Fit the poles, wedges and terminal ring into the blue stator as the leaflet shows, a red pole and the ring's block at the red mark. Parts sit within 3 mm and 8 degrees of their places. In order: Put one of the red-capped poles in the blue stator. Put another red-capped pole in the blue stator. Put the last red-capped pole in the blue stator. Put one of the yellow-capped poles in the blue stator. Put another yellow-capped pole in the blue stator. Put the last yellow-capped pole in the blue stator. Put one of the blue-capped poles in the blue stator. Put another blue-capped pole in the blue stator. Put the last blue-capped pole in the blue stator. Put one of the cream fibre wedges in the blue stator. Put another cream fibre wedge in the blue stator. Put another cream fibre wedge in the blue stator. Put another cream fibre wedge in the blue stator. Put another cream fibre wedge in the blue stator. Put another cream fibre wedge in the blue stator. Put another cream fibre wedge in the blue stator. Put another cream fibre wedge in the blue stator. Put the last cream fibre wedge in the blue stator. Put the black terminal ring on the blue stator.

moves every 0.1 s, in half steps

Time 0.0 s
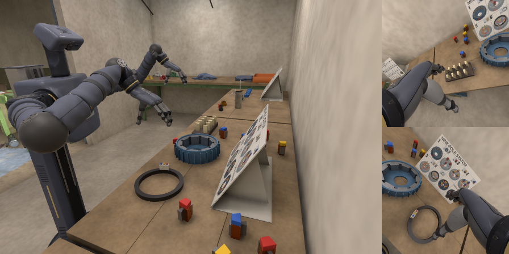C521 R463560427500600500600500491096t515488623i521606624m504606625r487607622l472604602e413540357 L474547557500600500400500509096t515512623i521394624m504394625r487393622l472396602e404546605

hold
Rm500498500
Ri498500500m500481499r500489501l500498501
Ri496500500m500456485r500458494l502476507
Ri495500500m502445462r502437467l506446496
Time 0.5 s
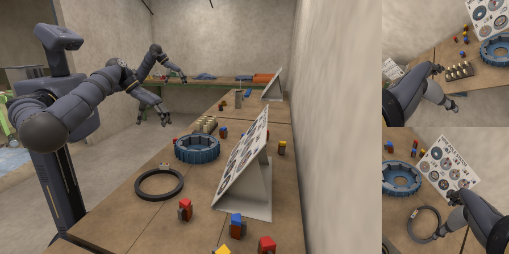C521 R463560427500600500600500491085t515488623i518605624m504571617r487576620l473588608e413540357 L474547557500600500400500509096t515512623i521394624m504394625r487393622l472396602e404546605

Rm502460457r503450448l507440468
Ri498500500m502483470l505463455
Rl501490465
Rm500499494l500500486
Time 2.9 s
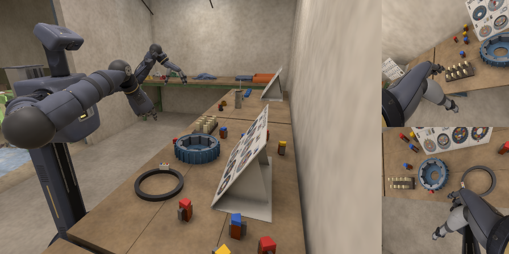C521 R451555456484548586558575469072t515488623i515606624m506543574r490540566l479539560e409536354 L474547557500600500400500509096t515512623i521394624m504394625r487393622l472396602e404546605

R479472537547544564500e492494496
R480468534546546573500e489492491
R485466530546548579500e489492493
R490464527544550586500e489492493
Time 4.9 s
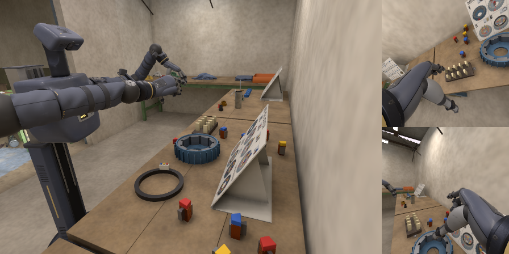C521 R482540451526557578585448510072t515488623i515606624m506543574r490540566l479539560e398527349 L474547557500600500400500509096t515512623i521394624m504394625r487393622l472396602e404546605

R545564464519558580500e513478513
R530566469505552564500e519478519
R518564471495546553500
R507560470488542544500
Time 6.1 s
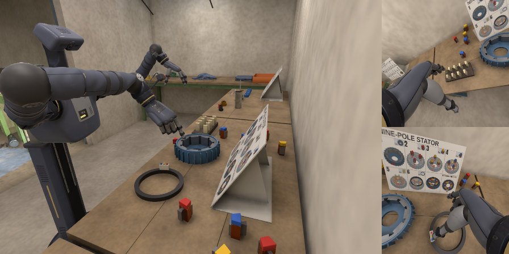C521 R478571427515594531572511432072t515488623i515606624m506543574r490540566l479539560e409514361 L474547557500600500400500509096t515512623i521394624m504394625r487393622l472396602e404546605

R469508472477518519500
R470506474478518516500
R473502476477516514500
R473500477481514513500e509492514
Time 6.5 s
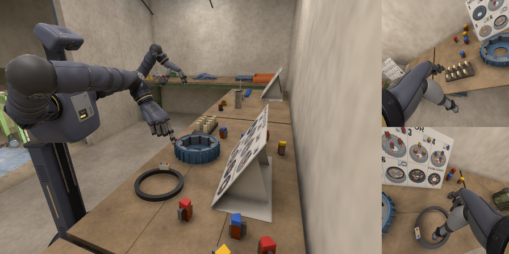C521 R471573420507599514561506421072t515488623i515606624m506543574r490540566l479539560e411510365 L474547557500600500400500509096t515512623i521394624m504394625r487393622l472396602e404546605

R476498481482512510500e508496512
R479498482484510510500e508496510
R483496487488508508500
R486496490491508505500
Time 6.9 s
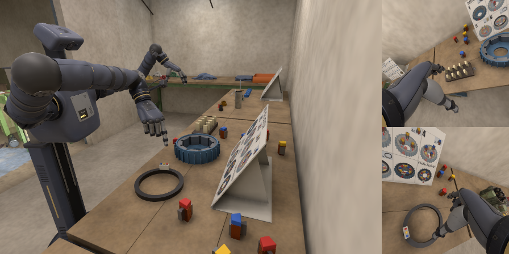C521 R467572417502600504556502417072t515488623i515606624m506543574r490540566l479539560e412509367 L474547557500600500400500509096t515512623i521394624m504394625r487393622l472396602e404546605

R491496492493506504500
R494498496495502504500
R497500497
hold
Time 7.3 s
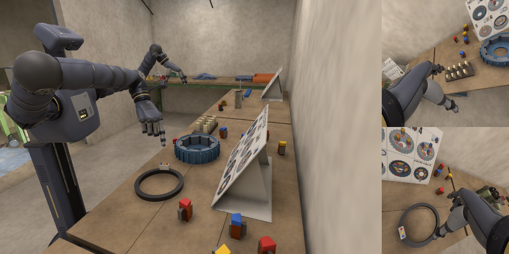C521 R465572415500600500554500416072t515488623i515606624m506543574r490540566l479539560e412508368 L474547557500600500400500509096t515512623i521394624m504394625r487393622l472396602e404546605

hold
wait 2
Li498500500m500512501r500507501l500501501
Li496500500m500543488r500533498l502518507
Li495500500m501558464r501561474l505549500
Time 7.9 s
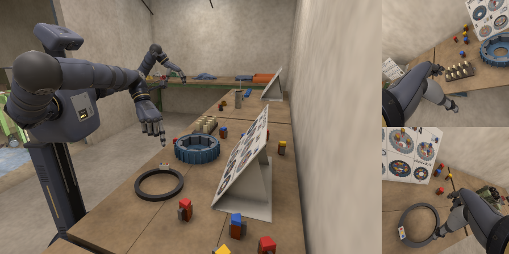C521 R465572415500600500554500416072t515488623i515606624m506543574r490540566l479539560e412508368 L474547557500600500400500509094t515512623i519394624m504413624r487406623l472401605e404546605

Lm502542455r502554453l507562474
Li498500500m502518467r499528452l504542454
Lm501504486r500507473l502515462
Lm500502493r501501490l500499482
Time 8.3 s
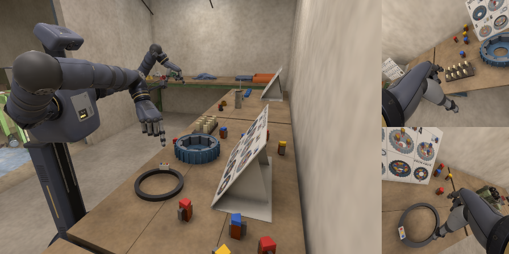C521 R465572415500600500554500416072t515488623i515606624m506543574r490540566l479539560e412508368 L474547557500600500400500509072t515512623i516395624m506455580r489460573l478462571e404546605

Lm500501495r501500496l500499494
Lr501500498 B501500502
Lr501500498l501500498 B505500508
Lr500500499 B511500517
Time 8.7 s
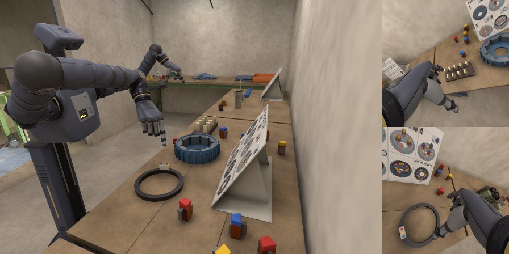C521 R466571416500600500554500416072t515488623i515606624m506543574r490540566l479539560e414508368 L474547558500600500400500508072t515512623i515394624m506457574r490460567l478461561e404546605

B517500527
R505500502 L503502503 B523501537
R503500503 L501502504 B529501546
B534502553
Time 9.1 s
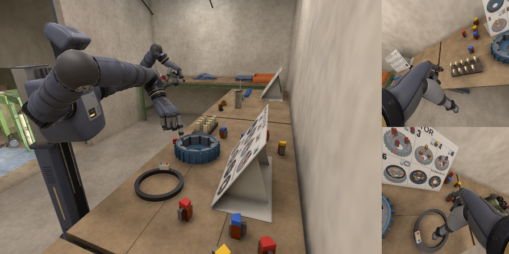C521 R482571429500600501563500422072t515488623i515606624m506543574r490540566l479539560e435508376 L474547571500600500400500498072t515512623i515394624m506457574r490460566l479461560e399546610

B538502560
R503502503 B542503566
B546503570
B548503574
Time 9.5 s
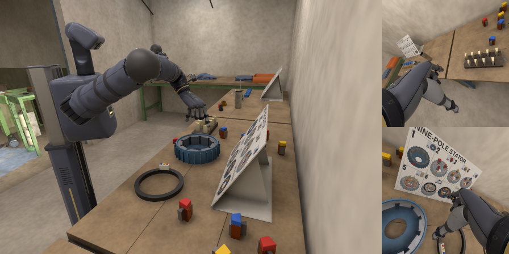C521 R507572457500600500577501436072t515488623i515606624m506543574r490540566l479539560e471508396 L471547595500600500402500478072t515512623i515394624m506457574r490460566l479461560e389546618

L499502503 B550504577
B551504581
B551504580
B551504578
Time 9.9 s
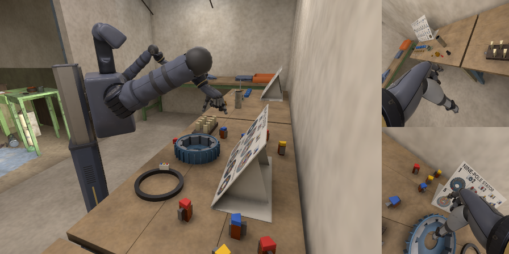C521 R526572492500600500589501454072t515488623i515606624m506543574r490540566l479539560e509508429 L462547619500600500409500458072t515512623i515394624m506457574r490460566l479461560e375546625

B550504577
B548504574
B545503569
L498498501 B542503563
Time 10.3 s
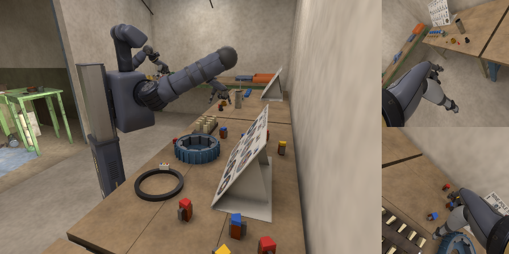C521 R540572539499600500598501478072t515488623i515606624m506543574r490540566l479539560e536508468 L446547646500600500423500436072t515512623i515394624m506457574r490460566l479461560e362546629

B537503559
B533502552
B528502542
R499498496 B523501534
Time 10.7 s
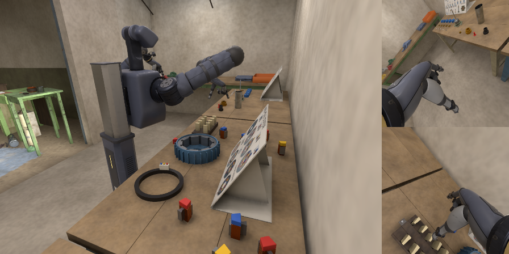C521 R542572570500600500600500494072t515488623i515606624m506543574r490540566l479539560e550508499 L431547660500600500435500424072t515512623i515394624m506457574r490460566l479461560e352546629

L501498497 B517501525
R501498496 B510501516
R501498496 L503498497 B504501508
L501498496 B501501500
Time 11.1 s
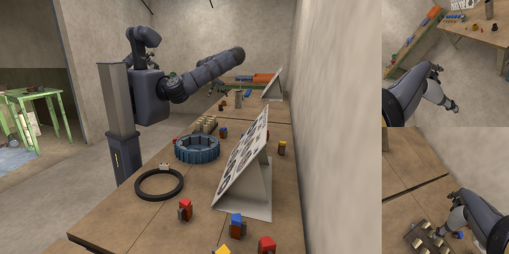C521 R542572580500600500600500499072t515488623i515606624m506543574r490540566l479539560e553508509 L428547664500600500438500421072t515512623i515394624m506457574r490460566l479461560e350546630

B500501493
B499501485
R502502499 B499501476
R501502497500502500500 L502500499 B500501468
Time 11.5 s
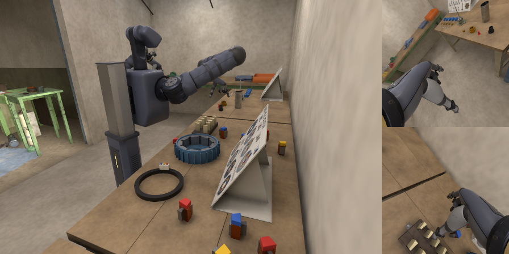C521 R544571575500600500600500496072t515488623i515606624m506543574r490540566l479539560e553508503 L433547664500600500436500423072t515512623i515394624m506457574r490460566l479461560e355546633

R501500497 B500501461
R502500499 L504500499 B500501455
B500501448
R501500497 B501501442
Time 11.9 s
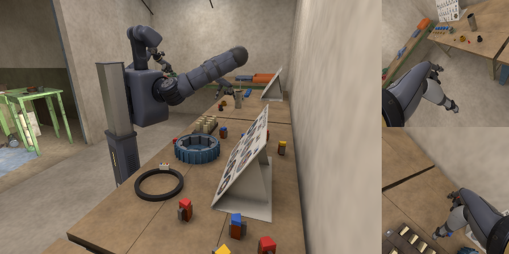C521 R552572557500600500598500481072t515488623i515606624m506543574r490540566l479539560e551508486 L455547661500600500425500433072t515512623i515394624m506457574r490460566l479461560e372546642

B501501437
L502500499 B500501432
B500501428
B501501425
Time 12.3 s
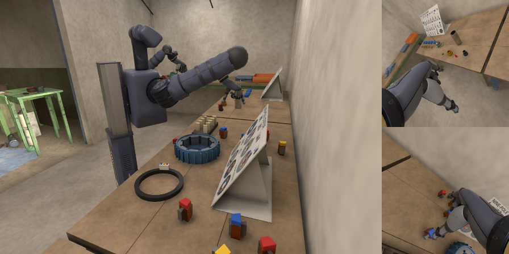C521 R559572530500600500592500461072t515488623i515606624m506543574r490540566l479539560e543508461 L485547652500600500413500450072t515512623i515394624m506457574r490460566l479461560e400546650

B501501422
B500501419
R499500498 B500501418
L499498498 B501501417
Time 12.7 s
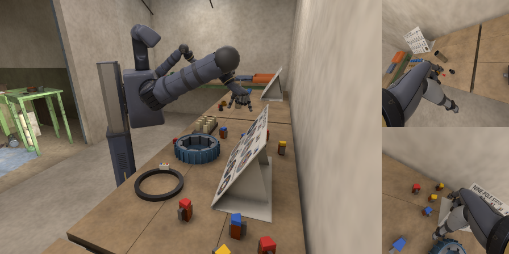C521 R560572501500600500582500443072t515488623i515606624m506543574r490540566l479539560e527508434 L513547636500600500405500469072t515512623i515394624m506457574r490460566l479461560e434546652

B501501417
B501501417
B501501418
B501501420
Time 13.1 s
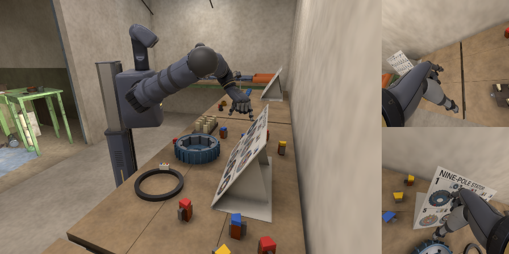C521 R553572468500600500565500424072t515488623i515606624m506543574r490540566l479539560e505508411 L542547610500600500400500494072t515512623i515394624m506457574r490460566l479461560e469546645

B501502422
B502502426
B502502430
B501502434
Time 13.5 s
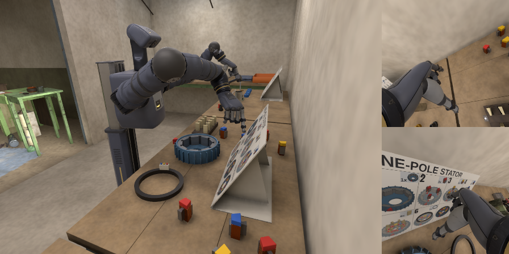C521 R538572437500600500543500410072t515488623i515606624m506543574r490540566l479539560e480508395 L563547577500600500402500520072t515512623i515394624m506457574r490460566l479461560e499546632

L498500501 B501502438
B501502445
R501498502 B501502451
B501502458
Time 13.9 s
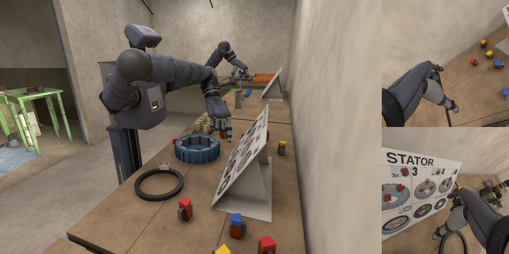C521 R523572418500600500527500404072t515488623i515606624m506543574r490540566l479539560e459508388 L572547552500600500407500537072t515512623i515394624m506457574r490460566l479461560e518546617

B502502464
R501500502 L501500502 B501502470
L501500502 B501502477
L499500503 B501502486
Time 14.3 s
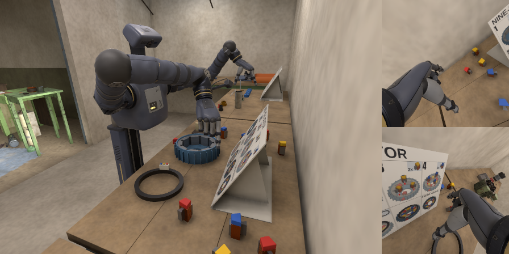C521 R515572410500600500518500402072t515488623i515606624m506543574r490540566l479539560e448508385 L576547538500600500411500545072t515512623i515394624m506457574r490460566l479461560e528546608

R501500502 L499500504 B501502493
hold
hold
hold
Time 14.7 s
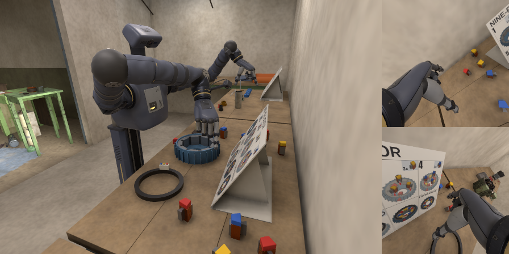C521 R514572409500600500517500401072t515488623i515606624m506543574r490540566l479539560e447508385 L576547537500600500411500546072t515512623i515394624m506457574r490460566l479461560e529546607

R490504482500488500500t500502500i500499500 L513520487500492500500t500498500i500501500 B500500500
R480510465500472500500t500510502i500491502 L527544474499480498500t500490502i500509502
R467516441500456500500t500513501i500488501 L540568457499470498500t500487501i500512501
R460520425500444500500t500514501i500485501 L551582445499464498500t500486501i500515501
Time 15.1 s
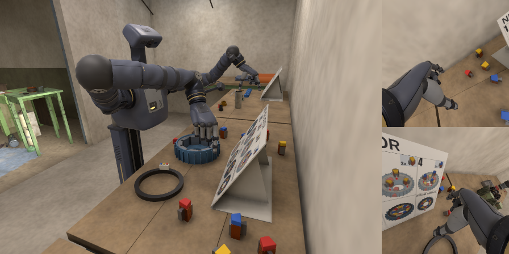C521 R510573402500600500535500406059t515497625i515597625m506543574r490540566l479539560e435512379 L582556532500600500406500534059t515503625i515403625m506457574r490460566l479461560e532549604

R455526418500438500500t500511500i500488500e361560457 L557594443501460496500t500489500i500512500
R455528416500436500500t500511500i500488500e355568471 L558598442501460496500t500489500i500512500
R456528420499438498500t500512500i500488500e365572487 L557600445499460496500t500488500i500512500
R460526427499442498500t500511500i500488500 L556602447499462496500t500489500i500512500
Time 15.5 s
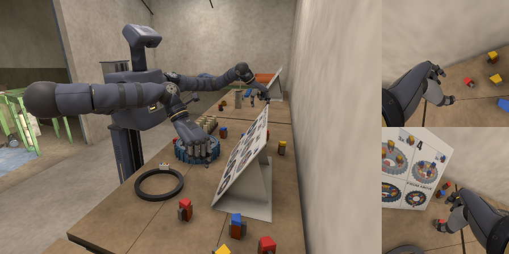C521 R500579384500600500574500433036t515511625i515580625m506543574r490540566l479539560e406527372 L594577519502600500400502505036t515489625i515420625m506457574r490460566l479461560e539558591

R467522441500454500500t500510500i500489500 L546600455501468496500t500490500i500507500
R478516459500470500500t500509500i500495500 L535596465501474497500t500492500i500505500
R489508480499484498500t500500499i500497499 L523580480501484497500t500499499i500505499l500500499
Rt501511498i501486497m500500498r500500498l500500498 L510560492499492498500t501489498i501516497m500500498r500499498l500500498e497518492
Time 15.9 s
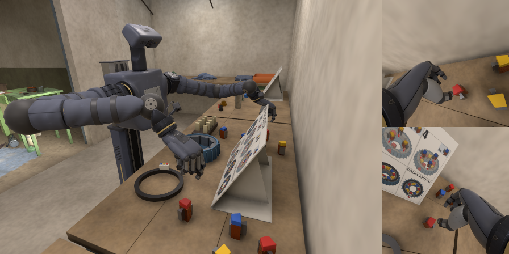C521 R495583375500600501588500452021t515522625i516571626m506543574r490540566l479539560e393535373 L601595512503600501401503487022t515479625i516427625m506457574r490460566l479461560e542567580

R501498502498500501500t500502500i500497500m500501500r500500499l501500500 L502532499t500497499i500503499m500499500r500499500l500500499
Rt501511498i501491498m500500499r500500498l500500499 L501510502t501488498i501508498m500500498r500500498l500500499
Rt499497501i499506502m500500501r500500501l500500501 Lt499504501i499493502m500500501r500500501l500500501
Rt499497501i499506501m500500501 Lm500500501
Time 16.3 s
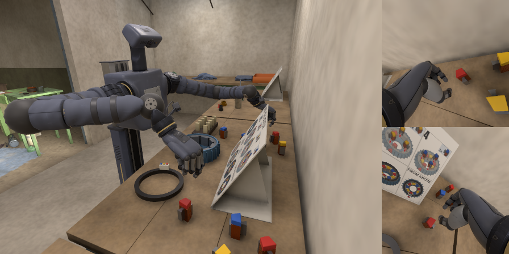C521 R495583375500600500588500453009t516529623i516563624m506543573r490540565l479539559e393535373 L602601512504600500401504485009t516471623i516437623m506456573r490460565l478461559e541567580

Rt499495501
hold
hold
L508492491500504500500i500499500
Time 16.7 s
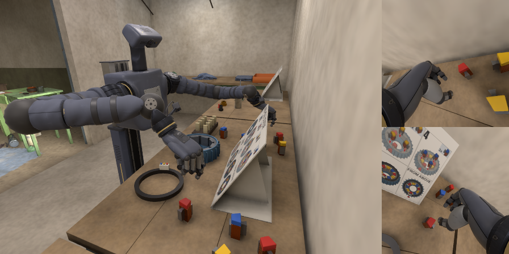C521 R495583375500600500588500453018t515524624i515570625m506544574r490540566l478539560e393535373 L602601512504600500401504485019t515477624i515430626m506456574r490460566l478461560e541567580

L514486480500506500500
L524490466500510500500
L531498460500514500500
L525506468500510500500
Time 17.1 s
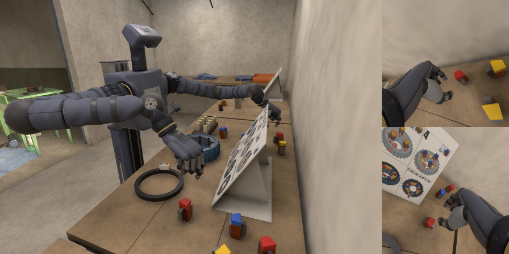C521 R495583375500600500588500453018t515524624i515570625m506544574r490540566l478539560e393535373 L607599505503600500400503492020t515477624i515429626m506456574r490460566l478461560e544567574

L514512480499506498500
L508510491
hold
hold
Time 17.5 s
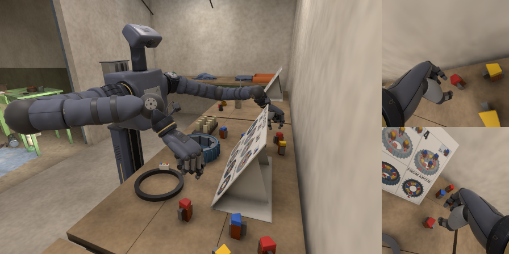C521 R495583375500600500588500453018t515524624i515570625m506544574r490540566l478539560e393535373 L609601502504600500400504495020t515478624i515429626m506456574r490460566l478461560e544568571

hold
L511492490500502500500
L521486480
R499500498 L524496477500502500500
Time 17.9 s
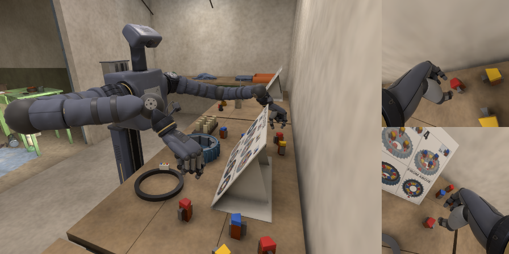C521 R495583375500600500588500453018t515524624i515570625m506544574r490540566l478539560e393535373 L612599501504600500400504496020t515478624i515429626m506456574r490460566l478461560e545567569

L521510480
L511510488500502500500
hold
L500500500
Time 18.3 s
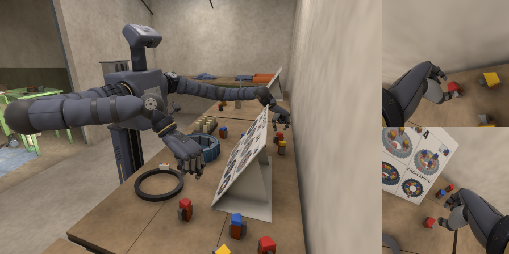C521 R495583375500600500588500453018t515524624i515570625m506544574r490540566l478539560e393535373 L614601498504600500400504497020t515478624i515429626m506456574r490460566l478461560e545567565

hold
L500504500
L500520500
L502536499t500495500i499505500
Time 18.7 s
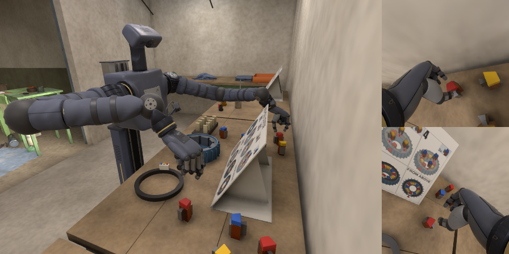C521 R495583374500600500588500453018t515524624i515570625m506544574r490540566l478539560e393535373 L614604498504600500400504497020t515477624i515429626m506456574r490460566l478461560e545568565

L502536499i499506500
L500524500t500495500i500506500
L498510501499500498500t500496500i501507500
L498504501t500496500i500502499
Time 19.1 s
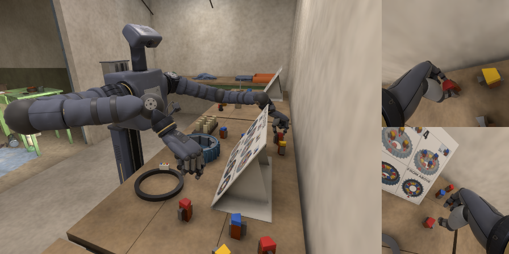C521 R495583374500600500588500453018t515524624i515570625m506544574r490540566l478539560e393535373 L615608498504600500400504497012t515473625i515434626m506456574r490460566l478461560e544570565

Lt500496499i501507498
Lt501489497i502514496m500500497r500500497l501500498
L500496500t502482494i504521493
L500474500t502480494i504521493m500500497r500500497l501500497
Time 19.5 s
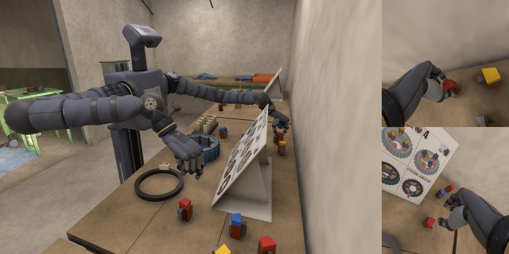C521 R495583375500600500588500453018t515524624i515570625m506544574r490540566l478539560e393535373 L614608498504600500400504497011t515472624i516436626m506456571r490460564l479461558e544570565

L500444500i503521493m500500497r500500497e509472501
L497408499500502500500t502480493m500500497l501500498e513456500
L491390499500506500500t502479493m500500497r500500497l501500498
L465396497500524500500m500500497l500500498
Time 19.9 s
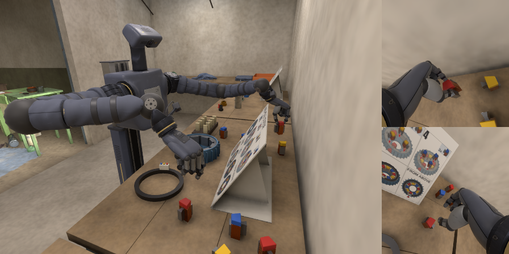C521 R495583374500600500588500453018t515524624i515570625m506544574r490540566l478539560e393535373 L613589497504600500400504501010t515471624i516436626m506456568r490460561l479461555e546563565

L435420497502546499500m500500497r500500497l500500498
L416452495500562500500
L405478494500570500500m500500497r500499498l500499498
L400492492500574500500
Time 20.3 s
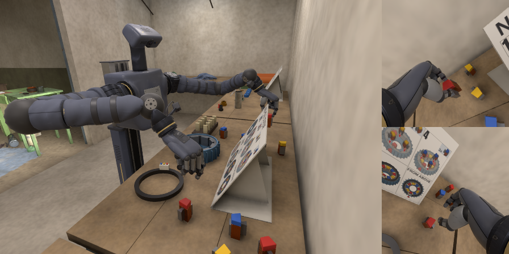C521 R495583375500600500588500453018t515524624i515570625m506544574r490540566l478539560e393535373 L594580496505600499411505546010t515472624i516436626m507456564r490459558l479460553e544561577

L400494492501576502500e478496560
L400494492499576503500m500499499r500499499l500499499
L398494492499574503500
L398496492499574503500
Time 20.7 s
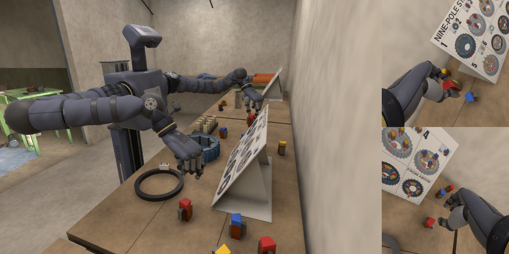C521 R495583375500600500588500453018t515524624i515570625m506544574r490540566l478539560e393535373 L575579495503600497444504582011t515472624i516436626m507455563r490458557l478459552e540560588

L399498490501574502500t503480493r499499499l500499499
L401500489501574502500
L401500489499576503500
L399500490499576503500
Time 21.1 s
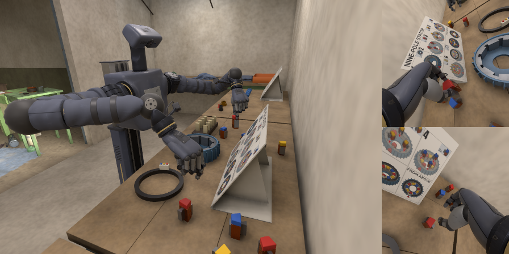C521 R495583375500600500588500453018t515524624i515570625m506544574r490540566l478539560e393535373 L551579492501600496503504600011t516472624i516436626m507455563r490458556l478458551e538562590

L399502490501574502500
L399504490501574502500
L399506490501574502500
L404508491501572502500
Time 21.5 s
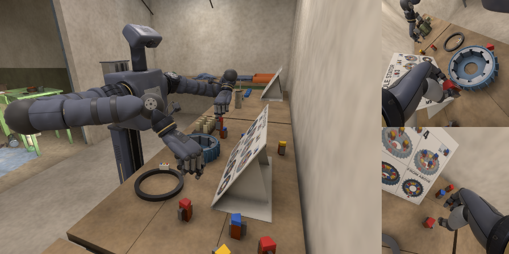C521 R495583375500600500588500453018t515524624i515570625m506544574r490540566l478539560e393535373 L530581491499600497555503584011t516472624i516436626m507455563r490458556l478458551e541565583

L410514490501566502500e515514451
L432530494501550502500
L456544496501532502500
L478550497499516503500
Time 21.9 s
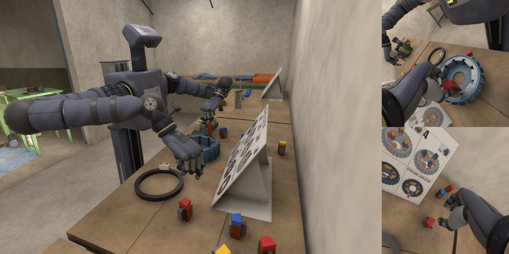C521 R495583374500600500588500453018t515524624i515570625m506544574r490540566l478539560e393535373 L517587489498600498578503562011t516472624i516436626m507455563r490458556l478458551e542570575

L491546499499506503500
L498528501
hold
L501506502502500499500
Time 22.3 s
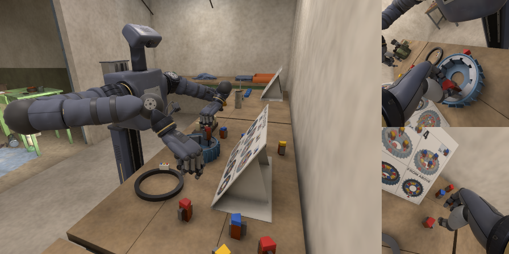C521 R495583374500600500588500453018t515524624i515570625m506544574r490540566l478539560e393535373 L516593489497600497580505560011t516471624i515436626m507455563r490458556l478458551e541573576

hold
L501504502
L496504501499500503500
L492506501498502505500
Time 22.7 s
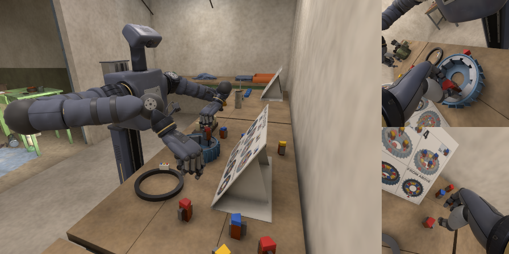C521 R495583374500600500588500453018t515524624i515570625m506544574r490540566l478539560e393535373 L516593489496600496580506560010t515471624i515436626m507455563r490458556l478458551e541573576

L492508501
L496510501
L498514501
L498518501
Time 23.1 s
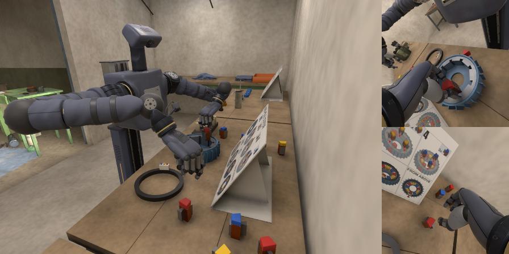C521 R495583375500600500588500453018t515524624i515570625m506544574r490540566l478539560e393535373 L515593489496600496580506559010t514470623i516435626m507455563r490458556l478458551e541573576

L500498500500500500500t504482495i503522492r500499500
L501498502501500502500
Lt502481495
hold
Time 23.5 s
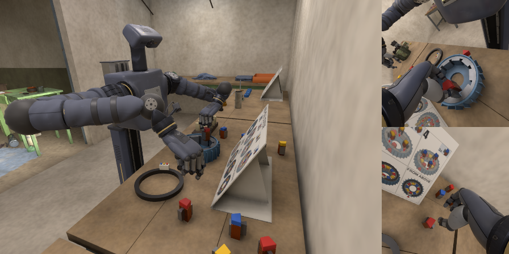C521 R495583374500600500588500453018t515524624i515570625m506544574r490540566l478539560e393535373 L515593489495600496580506559011t516472624i515436626m507455563r490457556l478458551e541574576

hold
hold
L500492500499500503500t501479493i504520493
L498490501
